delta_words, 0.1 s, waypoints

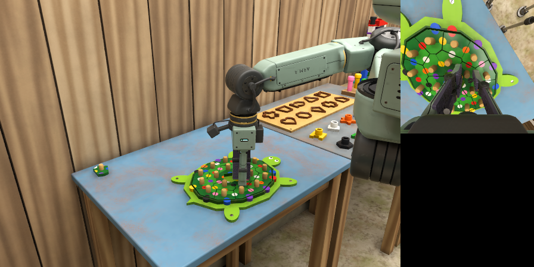R 92 457 742, 0 100 0, -4 0 -100, 23. Base. Camera 497, -1 41 91, 100 3 0

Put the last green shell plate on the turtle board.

R right 0 open 1 B499500500
